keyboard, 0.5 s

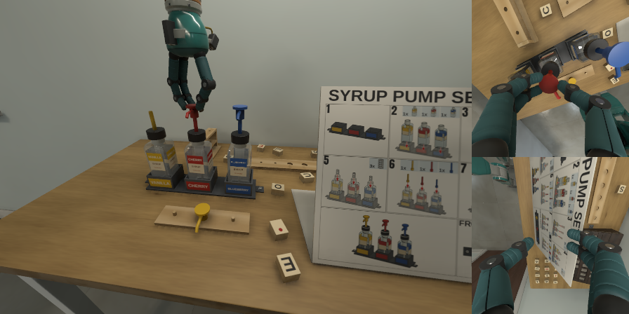R 372 -29 201, -1 100 1, 5 -1 100, 52, tips 0 -35 145, 12 34 147, -12 34 146. L -92 60 357, -3 100 2, 80 4 -60, 21, tips 0 19 144, 12 -19 146, -12 -19 146. Base. Head 7 29. Camera 287, 0 48 88, 100 0 0

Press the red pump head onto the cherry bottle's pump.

L> r3 z3 thumb 0 34 17 index 0 -29 12 middle 0 -29 12
